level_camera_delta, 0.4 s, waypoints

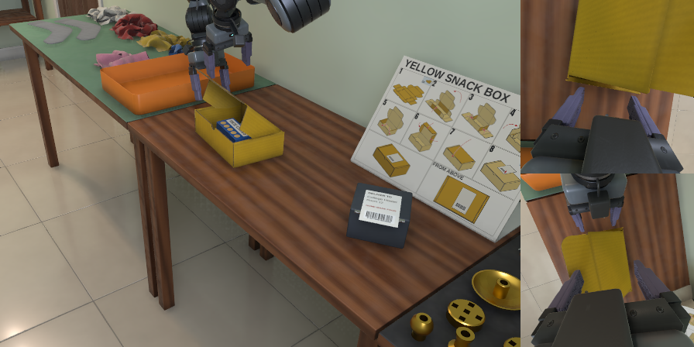R -66 444 1264, 1 95 31, 85 -18 50, 94. L -117 566 1368, 18 94 -29, -85 0 -53, 80. Base. Camera 666, 2 52 85, 100 -4 0

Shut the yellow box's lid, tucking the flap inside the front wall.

R500500500 L505529493501503499500 B500500500
